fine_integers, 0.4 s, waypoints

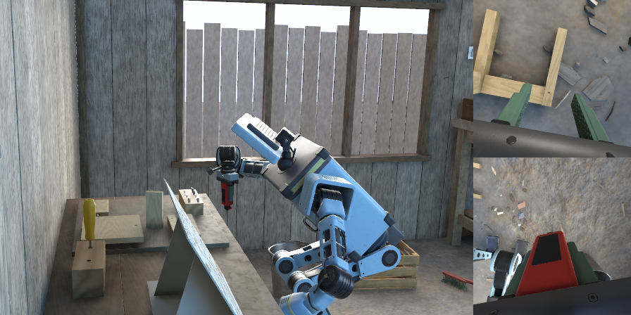R 421 -273 671, -3 -2 -100, 40 -91 0, 42. L 381 324 176, -1 -27 -96, -100 3 0, 56. Base. Camera 939 2243 1405, -21 -96 -21, -98 21 2
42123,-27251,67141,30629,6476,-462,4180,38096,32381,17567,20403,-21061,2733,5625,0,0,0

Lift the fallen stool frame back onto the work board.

42022,-27232,64199,30611,6333,-339,3022,38278,32354,14427,20419,-21106,2852,5625,4,-4,0
